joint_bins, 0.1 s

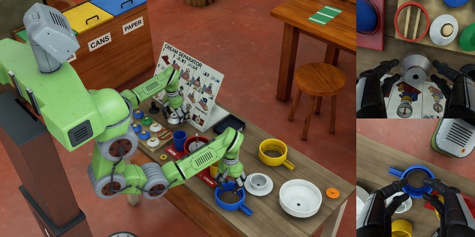R joints 18 -19 63 63 50 -134 -81, 454 -316 861, 0 0 -100, -39 92 0, 30, tips 19 -23 146, 18 23 147, -18 23 147, -18 -23 146. L joints 0 30 12 49 144 111 65, 610 194 788, 0 -1 -100, -18 98 0, 69, tips 18 42 146, 18 -43 146, -18 -43 146, -18 43 146. Torso joints 733. Base. Camera -311 -1011 2174, 45 58 -68, 74 -66 -7

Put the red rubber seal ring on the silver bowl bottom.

128 128 128 128 128 128 128 60 128 128 128 128 128 128 128 128 128 128 128 128 128 129 126 126 129 125 129 140 128 128 128 128 128 128 128 128 128 128 128 128 128 128 128 128
